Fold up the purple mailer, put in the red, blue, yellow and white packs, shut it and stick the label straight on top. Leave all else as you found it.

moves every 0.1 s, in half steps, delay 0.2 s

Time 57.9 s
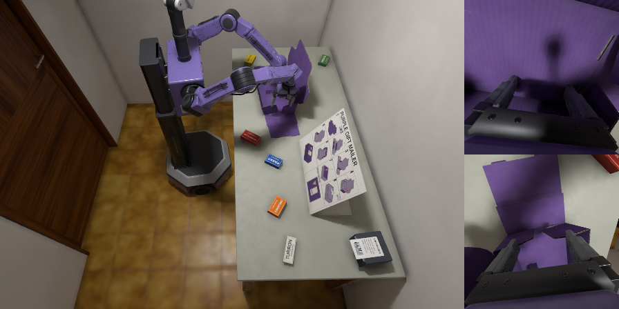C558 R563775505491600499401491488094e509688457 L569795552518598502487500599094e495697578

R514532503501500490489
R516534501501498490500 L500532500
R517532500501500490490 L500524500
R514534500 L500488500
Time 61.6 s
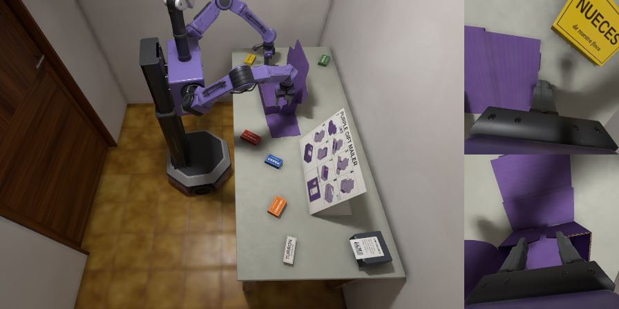C558 R566777507501600500401501487058e508686458 L551797613501600501495499600000e484692618

L508496491504500465500
L507494490504496462500
L504494490500490463500
L504492490495484468500
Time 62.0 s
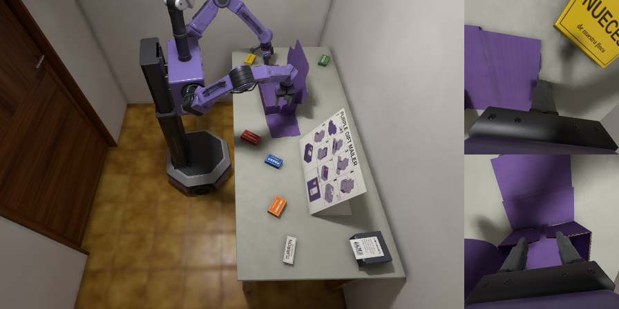C558 R566777507501600500401501487058e508687458 L552796613518598503494498600000e480686616

L503490494487480476500
L503488494477480483500
L504480493467488491500
L507472487460500495500
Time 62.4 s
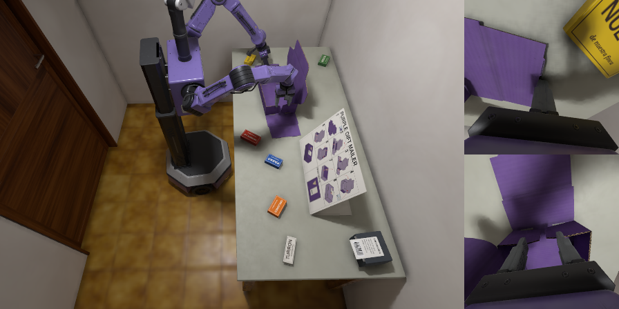C558 R566777507501600500401501487058e508687458 L552794612533594501484505599000e476682615

L508462477456510496500e435556630
L511456469456514496500e441562615
L512452456467512502500e467540565
L513456443482510510500e497516517
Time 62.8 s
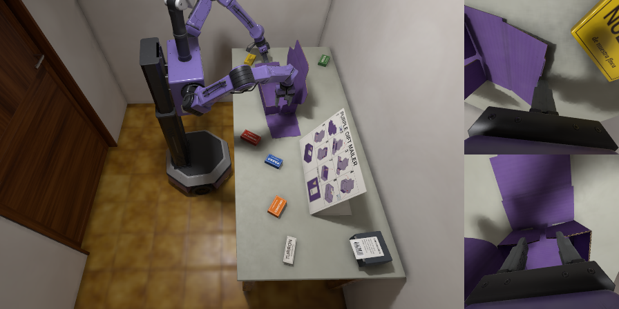C558 R566777507501600500401501487058e508687458 L552787610535590475488531594000e466689634

L515478431486516514500e523518500
L515506425483524514500
L513522438482520519500
L509520453485512521500
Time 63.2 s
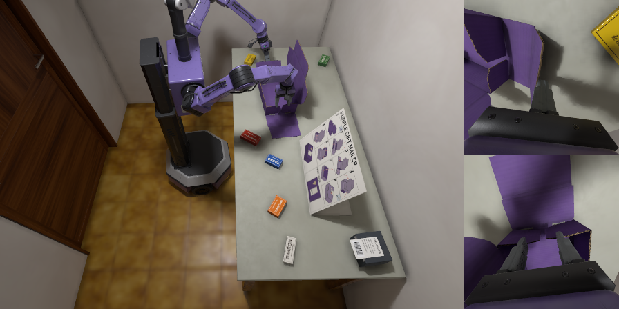C558 R566778506501600500401501487058e508687458 L553783599526590464494539592000e468693637

R503524497 L508502460490504521500
L508484460493502518520
L509468459496502513500
L511464457499500507535
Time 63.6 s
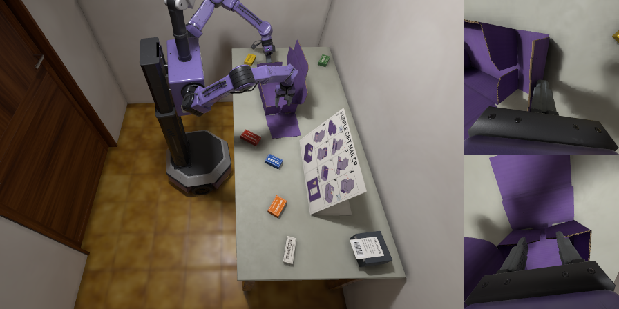C558 R566778507501600500401501487058e508687458 L554783592514590458492543590020e474696634

L512466456503500503500
L512474450508498500516
L515484439516498496500
L516490426521496487487
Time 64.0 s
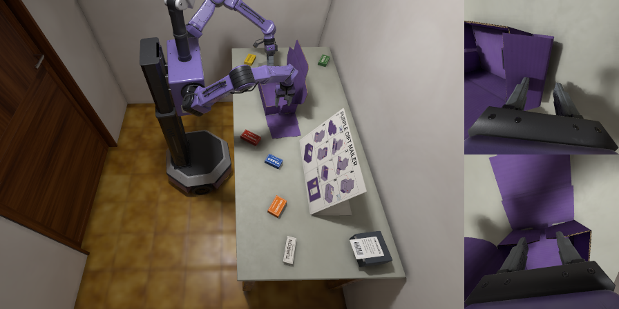C558 R566778507501600500401501487058e508687458 L555777585512591460491541591065e476693630

L517498422527496481500
L515506425529496478489
L516520438534494477500
L518528450534494477500
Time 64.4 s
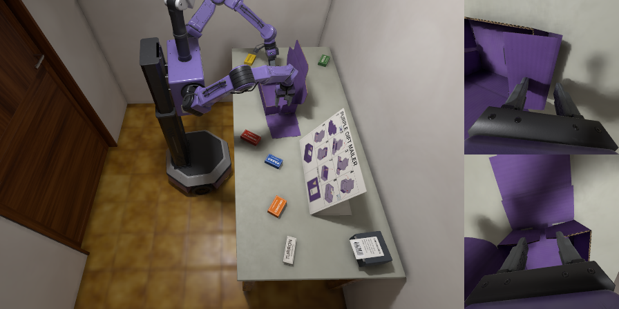C558 R566778507501600500401501487058e508687458 L557776572523594475493528596054e478684616

L515526470527496484500
L511516486514498491500
L506510497
hold
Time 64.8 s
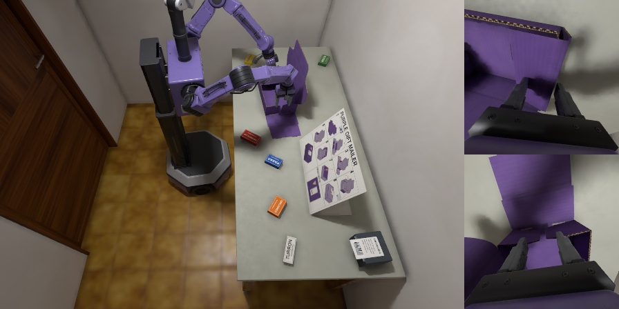C558 R566778507501600500401501487058e508687458 L559779567532594488492515599054e479678599

hold
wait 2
L506520503514496494496
L507534507524492487492
L513546515531490480500
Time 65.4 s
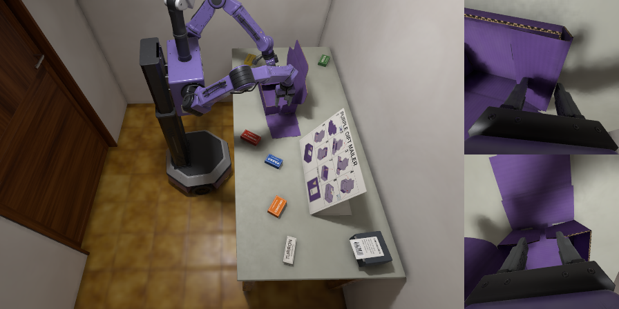C558 R566778507501600500401501487058e508687458 L559779567533594488492515599054e479678597

L516550521528490480500e503508383
L514538520e506512431
L510520513511496494500e508508486
L507508504504498499500e509504525
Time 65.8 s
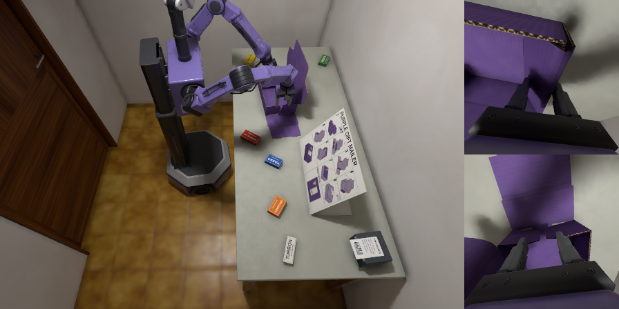C558 R566778507501600500401501487058e508687458 L560786569544590506487500599046e479678579

Le510504544
Le512506554
L506508503503500500496e513510549
L504520507507496501500e516514518
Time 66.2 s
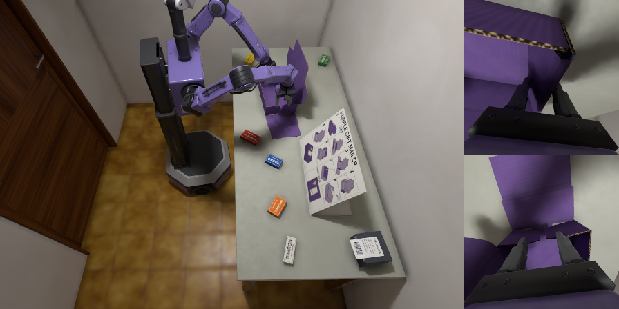C558 R566778507501600500401501487058e508687458 L561787570545589507486499599046e481679585

L503532511514492503493e518518487
L502536513516492504500
L502534516514494503500
L502530516511496503500
